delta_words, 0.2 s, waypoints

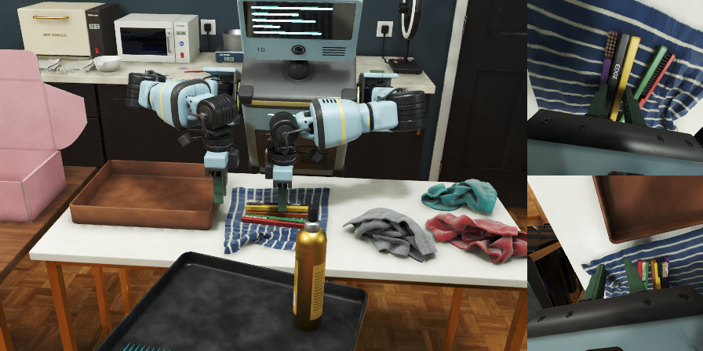R -100 573 1104, 1 100 -1, 9 1 100, 31. L 54 644 1191, 1 100 0, -6 0 -100, 27. Base. Camera 1477, 0 43 90, 100 -1 0

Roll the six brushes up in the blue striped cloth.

R right 0 tipaway 0 L down 1 close 2
